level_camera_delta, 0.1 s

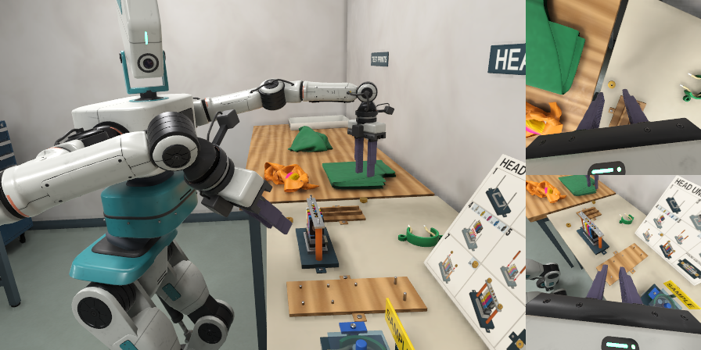R 8 278 595, 51 71 49, 70 -1 -71, 27. L 319 374 1164, 0 100 0, 45 0 -89, 44. Base. Camera 489, -2 30 95, 100 6 0

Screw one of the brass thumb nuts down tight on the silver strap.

R501502504500499500500 L501500500500500500500 B500500500
